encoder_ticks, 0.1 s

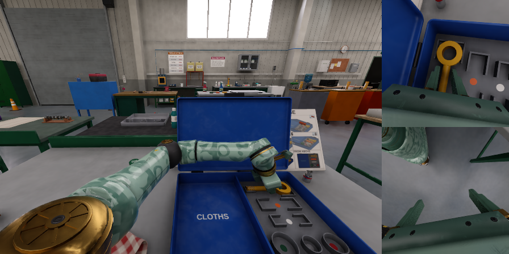R joints 112 77 -69 130 -125 139 -97, 390 -328 148, 1 0 -100, 98 18 1, 110. L joints 94 46 -75 94 -144 87 -14, 677 251 32, 50 -5 -87, -52 -81 -25, 27. Torso joints 177. Base. Head 56 20. Camera 194 77 429, 52 78 -35, 83 -56 0
3328,2921,1259,3532,624,3635,945,110,3112,2574,1193,3115,412,3038,1893,27,177,0,0,2048,2686,2278

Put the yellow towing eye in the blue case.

3329,2921,1259,3533,625,3636,944,110,3130,2573,1190,3116,418,3058,1883,27,177,0,0,2048,2685,2278
